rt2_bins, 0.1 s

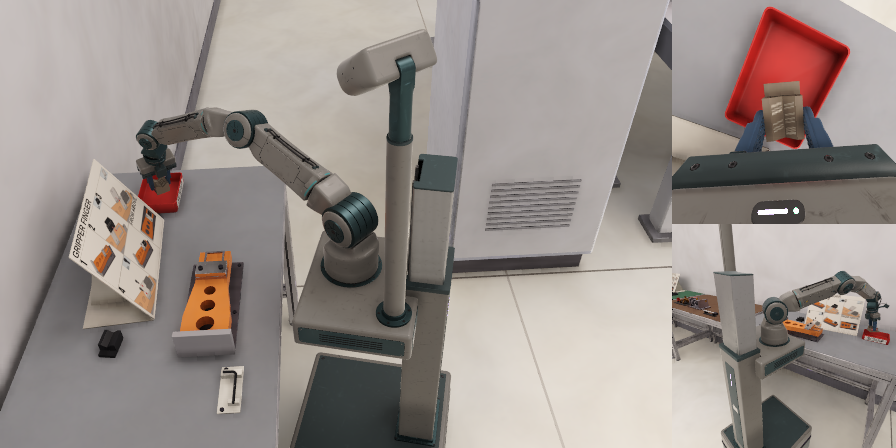R 745 -287 88, 18 -19 -97, -71 -70 0, 43. Base. Camera -200 1219 1356, 18 -73 -66, -98 -21 -4

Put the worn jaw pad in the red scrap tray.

0 129 128 128 128 128 128 178 128 128 128
